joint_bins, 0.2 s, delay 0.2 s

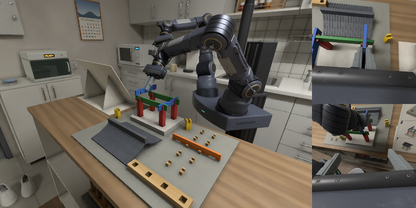R joints -33 -4 -25 105 25 59 123, 411 -109 1202, 29 70 -65, 83 -53 -19, 110. L joints 6 45 54 100 88 -91 112, 531 122 1049, 52 43 -74, 63 -77 0, 7. Torso joints 526. Base. Camera 610 846 1269, -16 -91 -38, -99 17 1

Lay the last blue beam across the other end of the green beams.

128 128 128 128 128 128 128 255 128 129 127 128 127 129 129 0 128 128 128 128
